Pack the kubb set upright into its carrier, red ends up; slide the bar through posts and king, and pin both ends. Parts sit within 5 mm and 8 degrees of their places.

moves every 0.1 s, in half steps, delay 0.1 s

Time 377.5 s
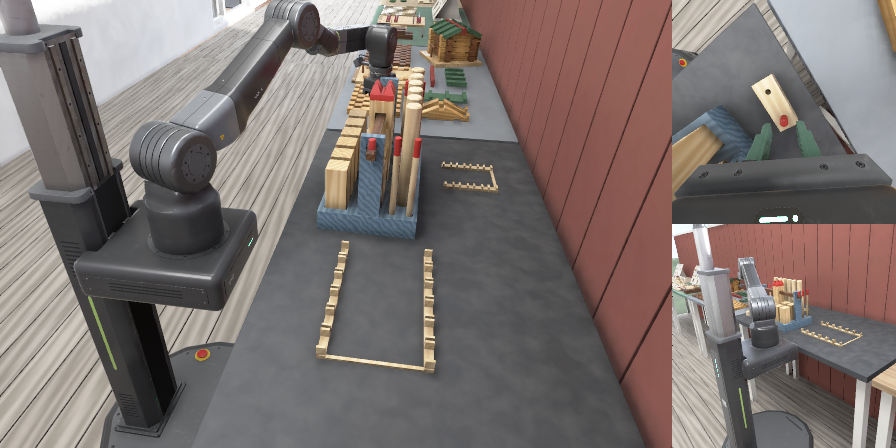C534 R534638605500600500562500578034e475556537

R498498498
hold
R498504498
R498512496
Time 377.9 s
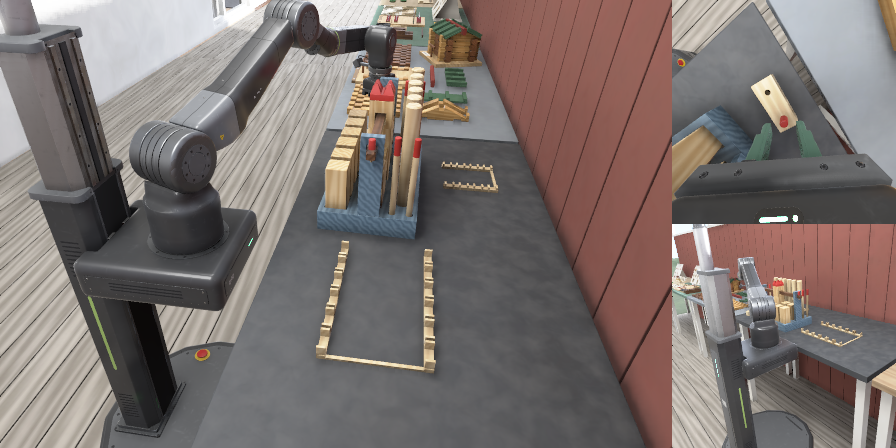C534 R534638606500600500562500578034e474556538

R498526496
R500538498
R500542498
R498532498
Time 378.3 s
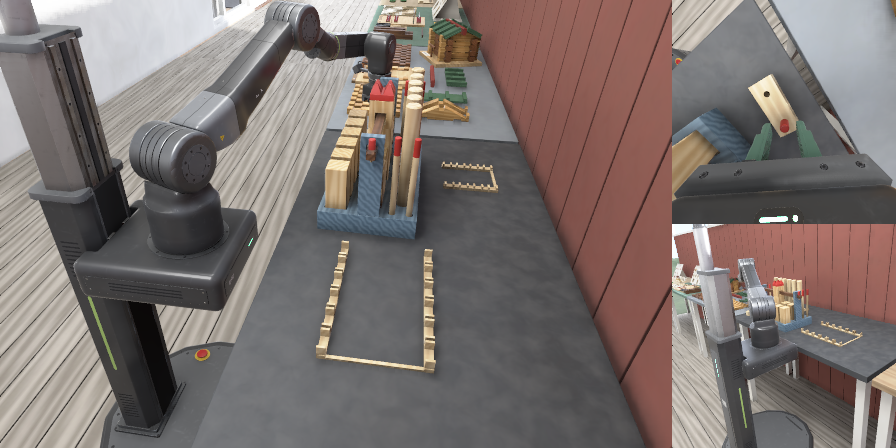C534 R534645605500600500562500578034e475559539

R498518498
hold
hold
R498498498500500500466
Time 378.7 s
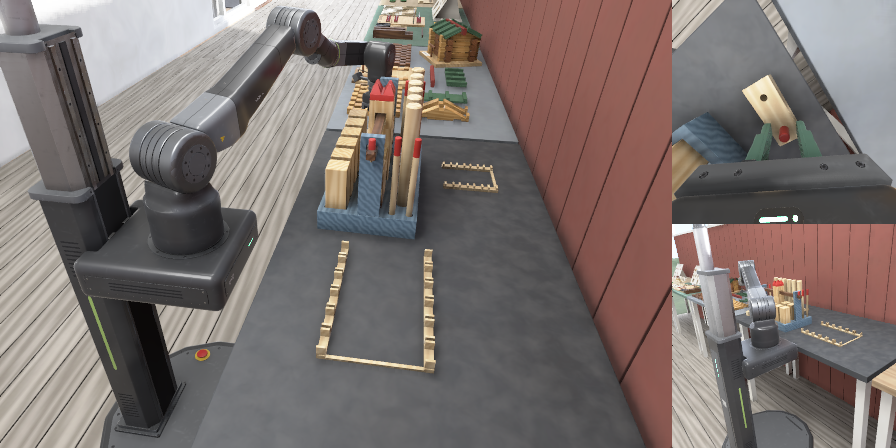C534 R534649605500600500562500578034e475560539

hold
hold
hold
hold
hold
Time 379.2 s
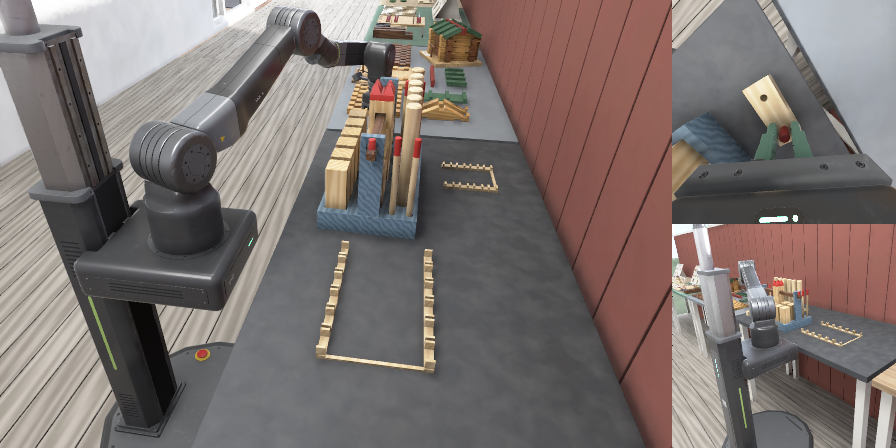C534 R534649605500600500562500578014e475560539

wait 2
R500488498
R500478498
R498462498
R498450498500502500500
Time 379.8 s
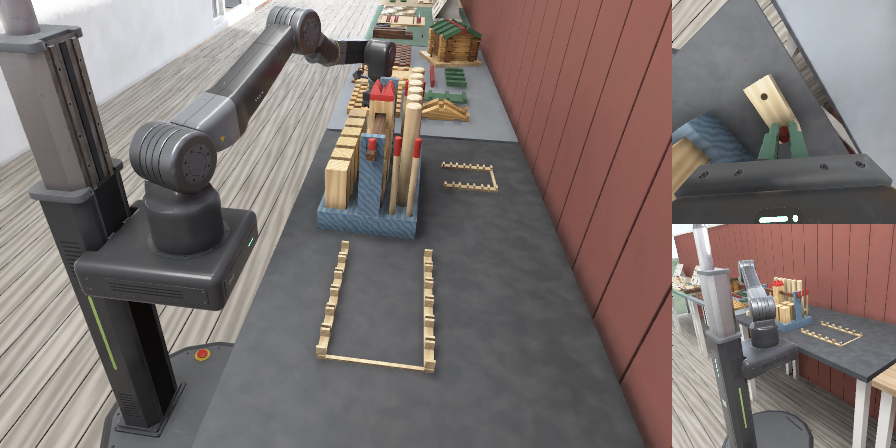C534 R534646605500600500562500578013e475558538

R498436498500510500500
R498428498500520500500
R498418498500528500500
R498412496500532500500
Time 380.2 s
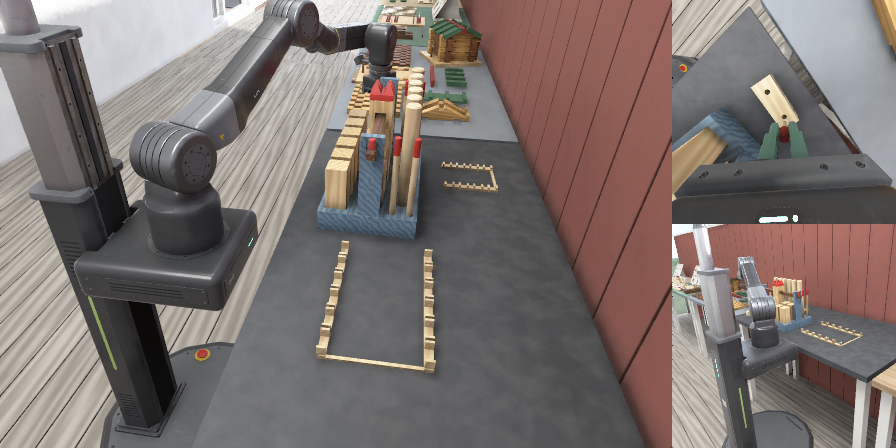C534 R534630605500600500572500569013e474553536

R498408494500534500500
R495410490500536500500
R493414484500538500500
R491418476500536500500
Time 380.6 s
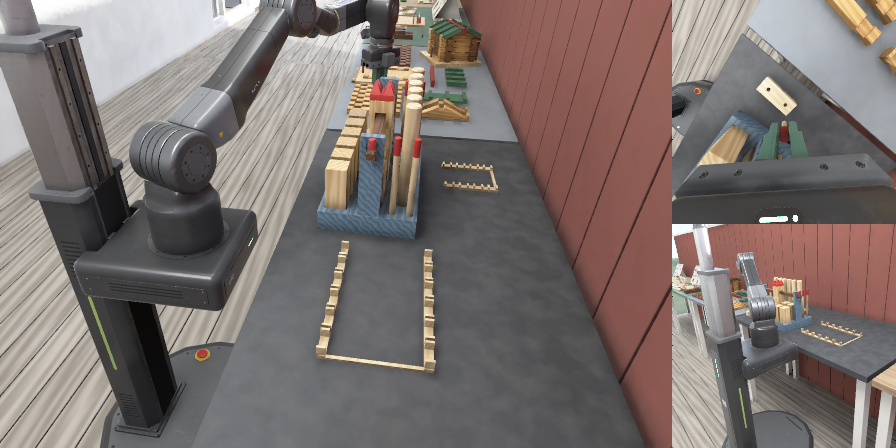C534 R533611604500600500588500548013e472546533

R486424465500536500500
R484430455500536500500
R487440445500536502500
R495446442500534502500
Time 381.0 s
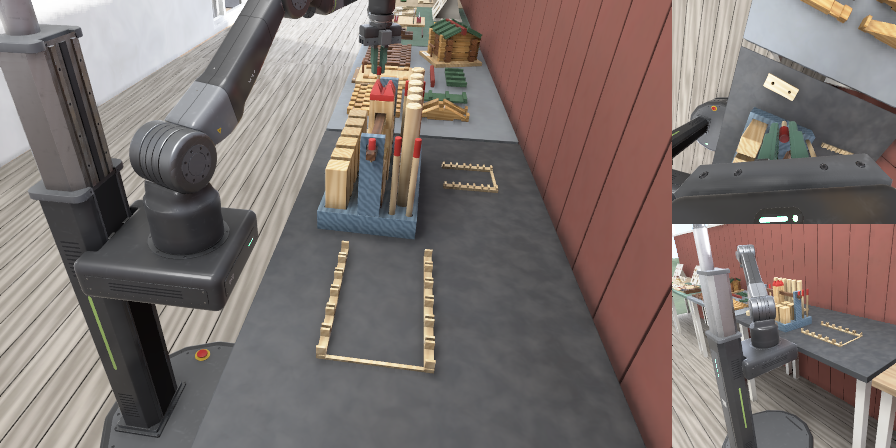C534 R531597596500600500597500526013e469533525

R513446445498534500500
R530444452498532500500
R534452460500528500500
R530462466500524500500
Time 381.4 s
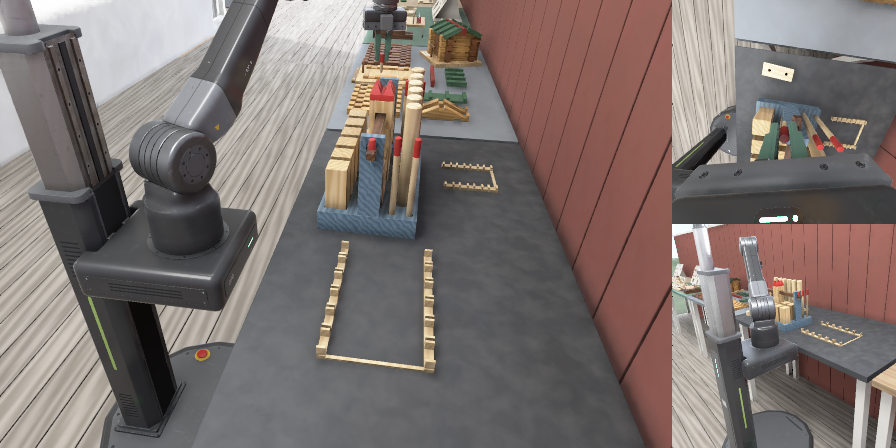C534 R535586586500600500600500501013e470527519

R519484477500518500500
R511508485500514500500
R504532494500514500500
R500544496500514498500
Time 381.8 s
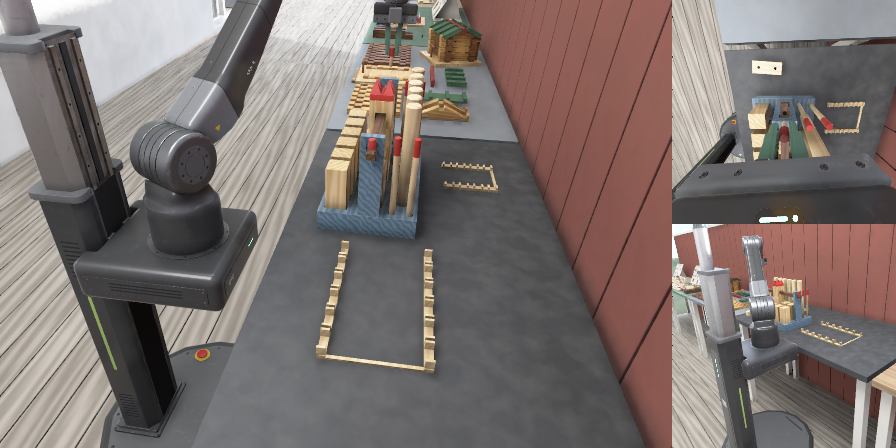C534 R539585582499600500599501488013e472527517

R498538498500510498500
R498524498
R498512498
hold
